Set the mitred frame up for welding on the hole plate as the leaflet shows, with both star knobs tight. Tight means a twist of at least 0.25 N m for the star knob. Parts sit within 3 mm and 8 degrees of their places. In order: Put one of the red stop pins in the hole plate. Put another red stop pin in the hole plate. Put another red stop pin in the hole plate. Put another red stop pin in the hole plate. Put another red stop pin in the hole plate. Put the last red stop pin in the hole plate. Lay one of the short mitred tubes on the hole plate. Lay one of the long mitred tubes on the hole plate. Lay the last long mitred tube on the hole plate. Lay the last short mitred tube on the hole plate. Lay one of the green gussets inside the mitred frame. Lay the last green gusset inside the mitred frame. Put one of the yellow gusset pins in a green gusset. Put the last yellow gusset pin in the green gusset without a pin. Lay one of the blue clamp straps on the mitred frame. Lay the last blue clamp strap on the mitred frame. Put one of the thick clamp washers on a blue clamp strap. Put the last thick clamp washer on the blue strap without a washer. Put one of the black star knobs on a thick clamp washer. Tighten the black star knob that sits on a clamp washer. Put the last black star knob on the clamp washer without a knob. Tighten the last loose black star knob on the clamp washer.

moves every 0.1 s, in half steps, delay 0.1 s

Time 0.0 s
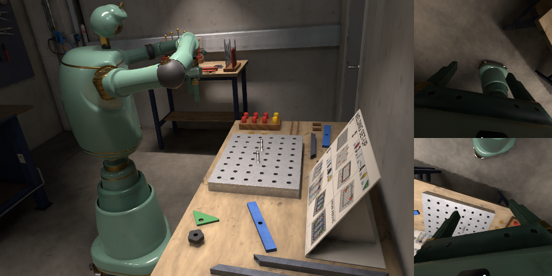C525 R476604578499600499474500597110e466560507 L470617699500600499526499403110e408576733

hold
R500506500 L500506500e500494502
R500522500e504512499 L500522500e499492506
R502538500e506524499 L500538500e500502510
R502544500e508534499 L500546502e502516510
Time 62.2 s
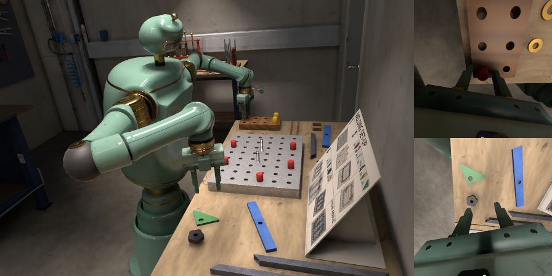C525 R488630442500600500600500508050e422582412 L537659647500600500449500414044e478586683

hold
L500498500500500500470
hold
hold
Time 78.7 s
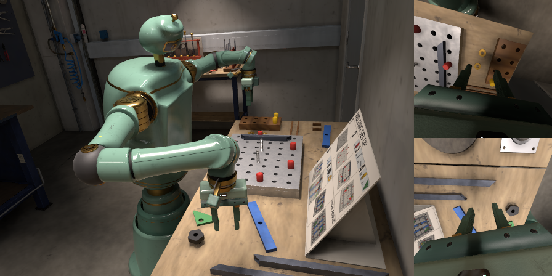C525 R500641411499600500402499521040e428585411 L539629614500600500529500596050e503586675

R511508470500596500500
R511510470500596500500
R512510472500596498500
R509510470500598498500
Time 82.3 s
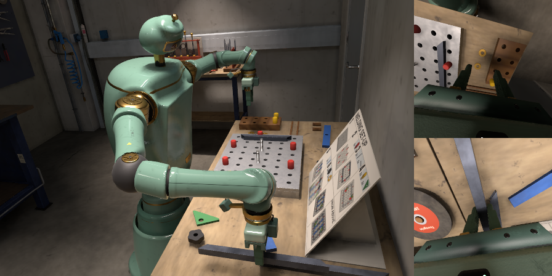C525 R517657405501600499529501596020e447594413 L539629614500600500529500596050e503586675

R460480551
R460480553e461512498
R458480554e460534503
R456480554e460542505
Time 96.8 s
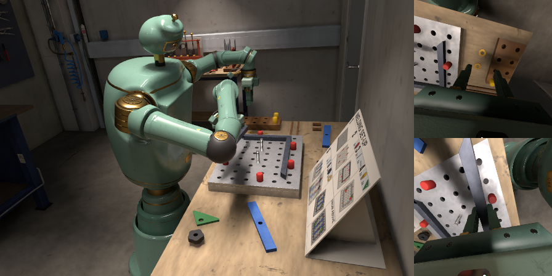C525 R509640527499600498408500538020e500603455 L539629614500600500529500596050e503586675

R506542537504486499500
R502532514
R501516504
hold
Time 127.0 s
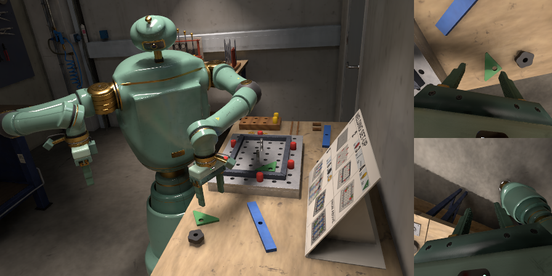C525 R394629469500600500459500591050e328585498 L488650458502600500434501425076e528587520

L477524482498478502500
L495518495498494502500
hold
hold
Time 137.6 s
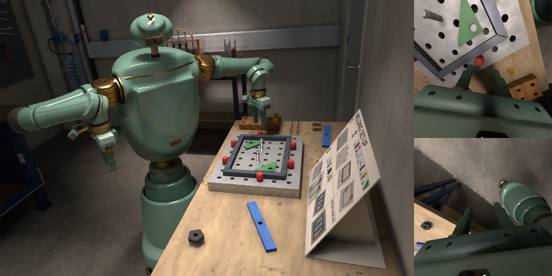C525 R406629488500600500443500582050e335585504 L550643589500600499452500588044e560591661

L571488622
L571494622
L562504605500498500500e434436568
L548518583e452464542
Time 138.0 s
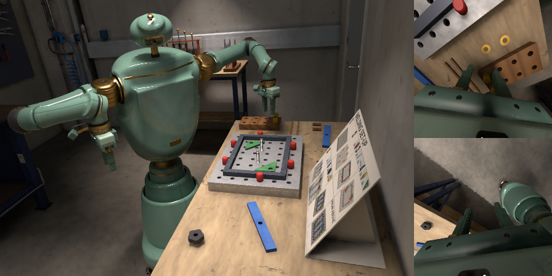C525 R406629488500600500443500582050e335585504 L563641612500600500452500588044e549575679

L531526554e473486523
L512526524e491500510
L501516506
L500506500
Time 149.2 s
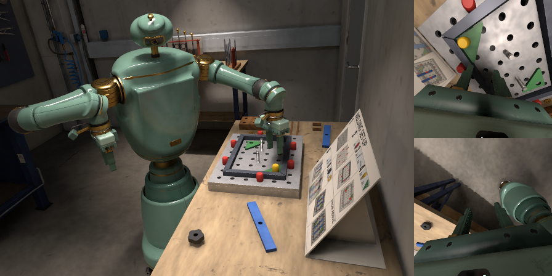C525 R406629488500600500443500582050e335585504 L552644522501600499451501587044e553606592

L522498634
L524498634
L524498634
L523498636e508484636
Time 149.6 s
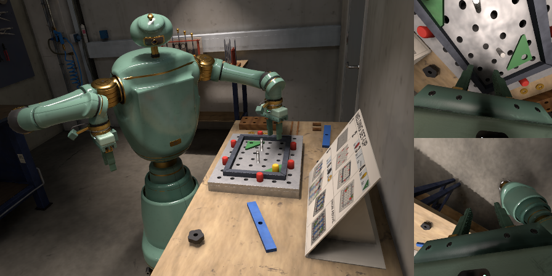C525 R406629488500600500443500582050e335585504 L557643550501600499451501587044e563605620

L522498634
L522498632
L524496634
L523496636500500502500
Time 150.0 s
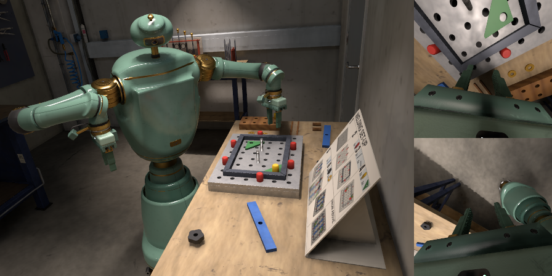C525 R406629488500600500443500582050e335585504 L562643581501600499451501587044e561596657

L523496636
L524496634
L524496632502500502500e421386584
L524498630e418416568
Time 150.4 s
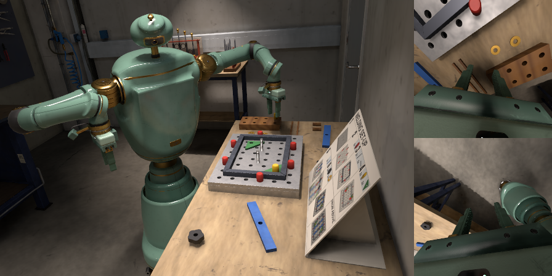C525 R406629488500600500443500582050e335585504 L567642606501600499452501587044e551575676

L522504620e426442555
L516514597
L510520563
L505522530
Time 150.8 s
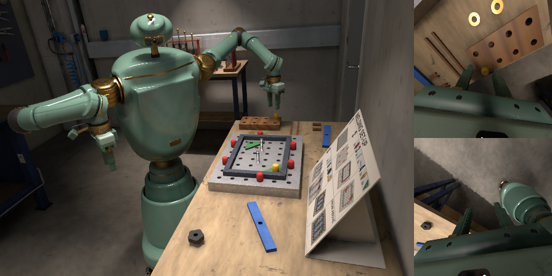C525 R406629488500600500443500582050e335585504 L571643631500600500451500587044e536561688

L501518508
hold
L500502500500500500500
hold
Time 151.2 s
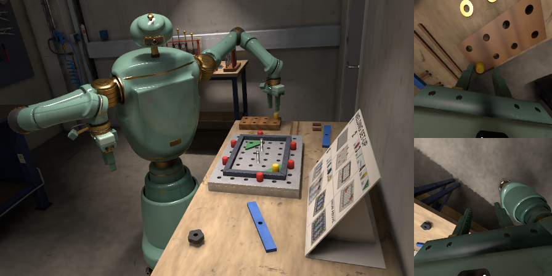C525 R406629488500600500443500582050e335585504 L572647635500600500452500587044e535561689

hold
hold
L508504499
L514512500
L514532500
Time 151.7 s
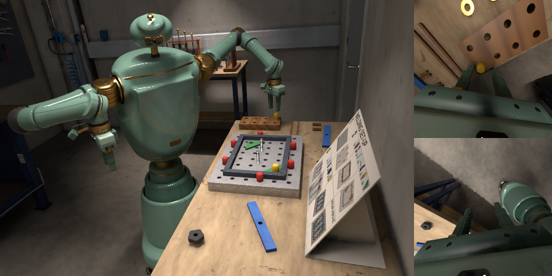C525 R406629488500600500443500582050e335585504 L573648635500600500452500587044e536562688

L508546499
L502540500
L500524500
hold
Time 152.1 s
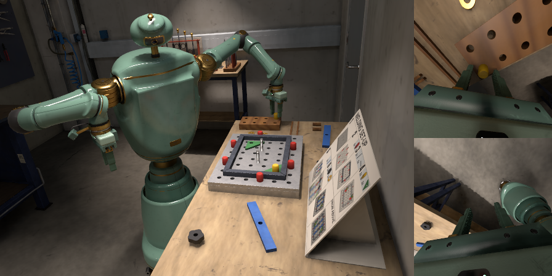C525 R406629488500600500443500582050e335585504 L575656635500600500451500587044e539565687

L500502500
hold
L500500500500500500470
hold
hold
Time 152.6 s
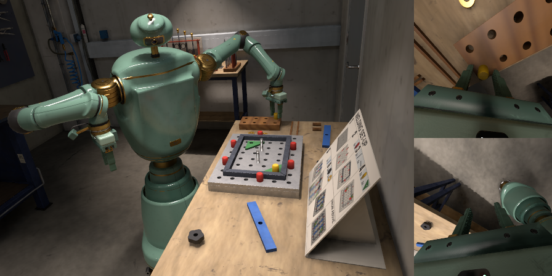C525 R406629488500600500443500582050e335585504 L575657635500600500451500587023e540566686

hold
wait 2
L500474500
L500446500
L497416496e472476515
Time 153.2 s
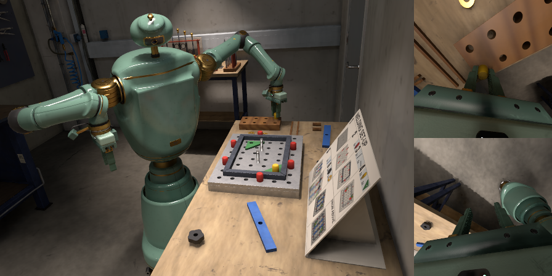C525 R406629488500600500443500582050e335585504 L575653635500600500451500587023e538564687

L492396487
L475408462
L458432432
L446468410
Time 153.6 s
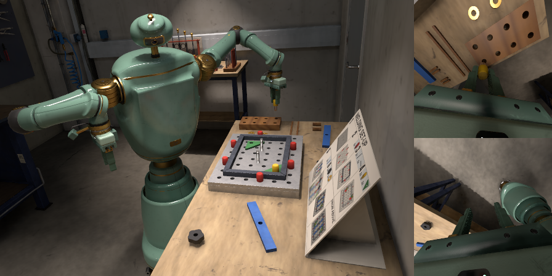C525 R406629488500600500443500582050e335585504 L571634629500600500451500587023e536559687

L438494397
L436504393e574560447
L436506393
L439506401
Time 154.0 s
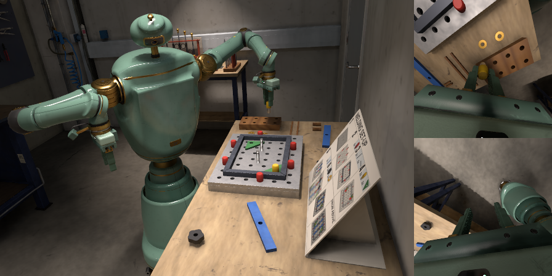C525 R406629488500600500443500582050e335585504 L560633610500600501452499587023e546565679

L447506412e565674400
L448504409e548652374
L442502396500500498500e539600354
L437506391e528548353
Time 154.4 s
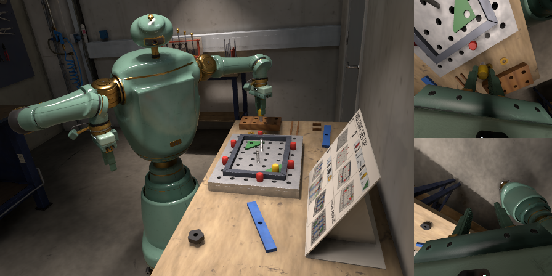C525 R406629488500600500443500582050e336585504 L548634590499600500451500587023e560597658

L438510395500500498500e516516364
L450522417498500498500e504512400
L467538449
L484542476
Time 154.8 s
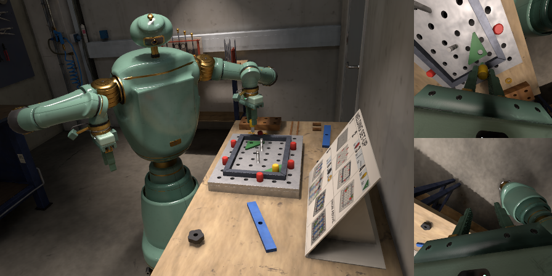C525 R406629488500600500443500582050e335585504 L534638566501600500452500587023e564606628

L495532495
L500516502
L500506502
hold
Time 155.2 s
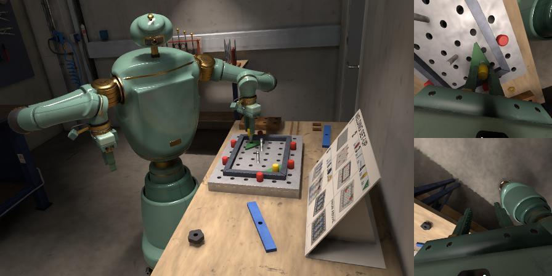C525 R406629488500600500443500582050e335585504 L533644565500600500451500587023e563609627

hold
hold
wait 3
L500498502
L504502501
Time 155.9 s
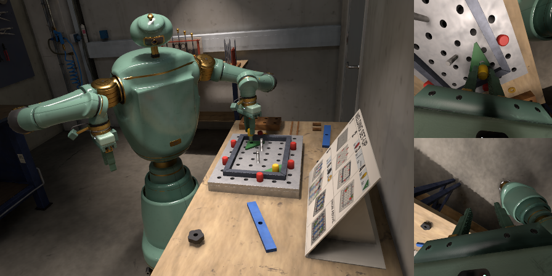C525 R406629488500600500443500582050e335585504 L533644565500600500451500587023e563609628

L504504501
L502508502
L500508500
L500508500
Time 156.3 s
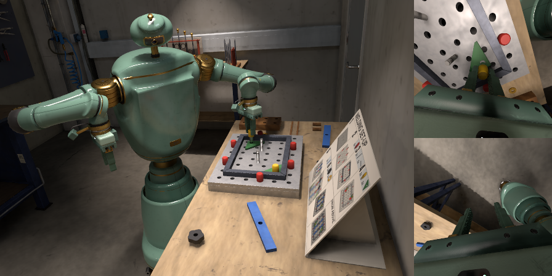C525 R406629488500600500443500582050e335585504 L534646565500600500451500587023e562611628

L498506502
L497502507
L496500511
L494498511
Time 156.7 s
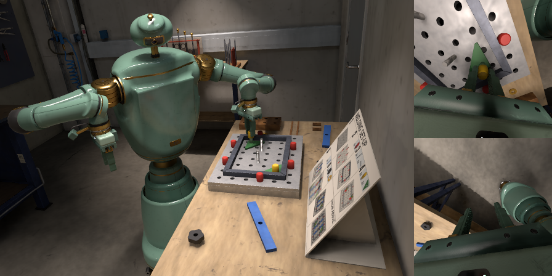C525 R406629488500600500443500582050e335585504 L534647565500600500451500587023e562611629

L493498509
L493498509
L494498511
L494498511
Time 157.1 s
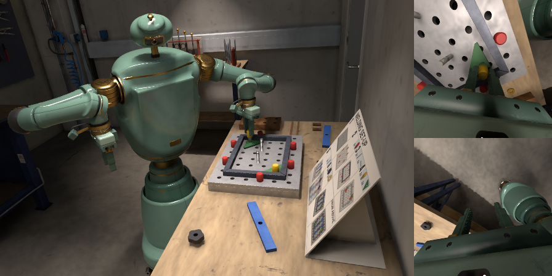C525 R406629488500600500443500582050e335585504 L532647567500600500451501587023e562611630

L494498511
L494500511
L494500511
L496498511
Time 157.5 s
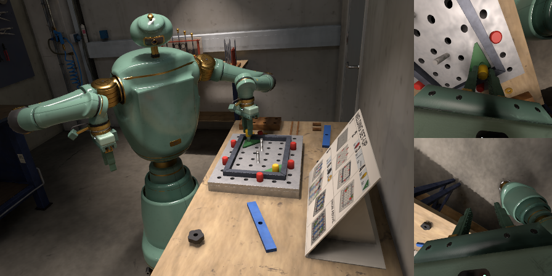C525 R406629488500600500443500582050e335585504 L531647570500600500451501587023e562610632

L496498511
L493498509
L495498507
hold
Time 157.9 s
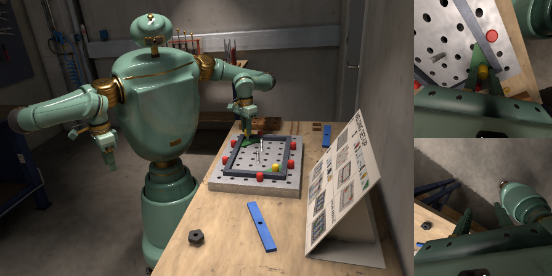C525 R406629488500600500443500582050e335585504 L530647571500600500451501587023e562610633

hold
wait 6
L500500500
L500502500
L500506500
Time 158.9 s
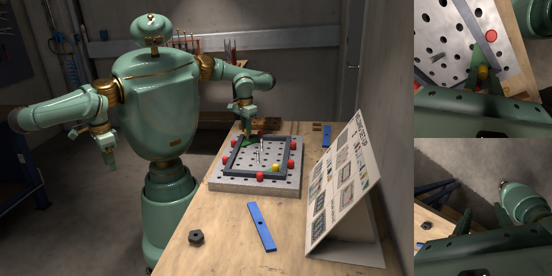C525 R406629488500600500443500582050e335585504 L530647571500600500451500587023e562610634

L500508500
L500508502
L500508502
L500510502
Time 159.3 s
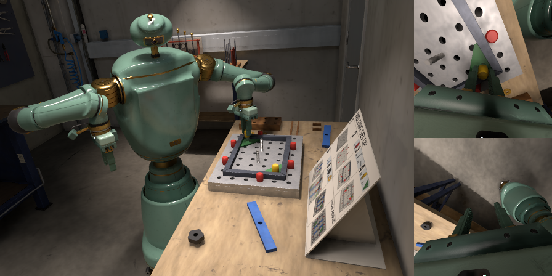C525 R406629488500600500443500582050e335585504 L530649571500600499451501587023e562611634

L500514502e494516501
L500512502
L500510502
L500510502
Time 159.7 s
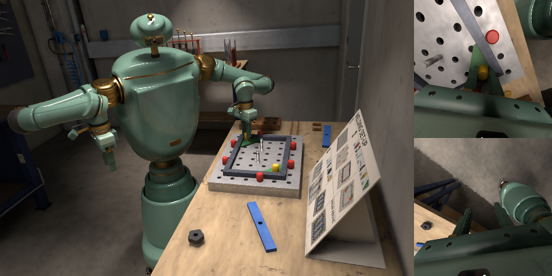C525 R406629488500600500443500582050e335585504 L530652571500600499451501587023e561614634

L500508502
hold
hold
L500500502500500500514
L500498502500500500511
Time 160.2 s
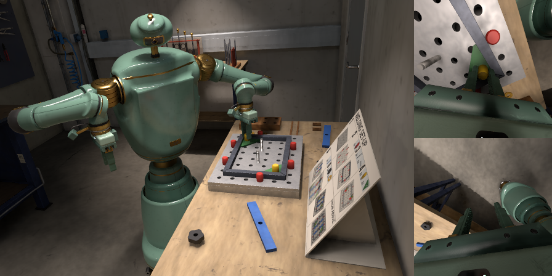C525 R406629488500600500443500582050e335585504 L530653571500600500451500587023e560615635

L500498502
hold
L500496502
L502474502
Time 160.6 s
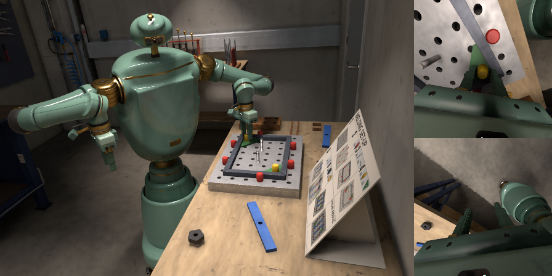C525 R406629488500600500443500582050e335585504 L530653571500600500451500587034e560615635

L512454502500498500500
L554460507502488500500
L600476514502478500516
L624492516500472500500e499484555
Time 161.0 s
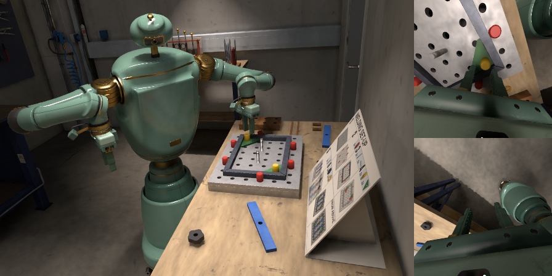C525 R405629488500600500443500582050e335585504 L538646572500600500446500584036e563607640

L629502517500470500500
L631506517500470500500
L631506517500470498500
L633506519500470498500
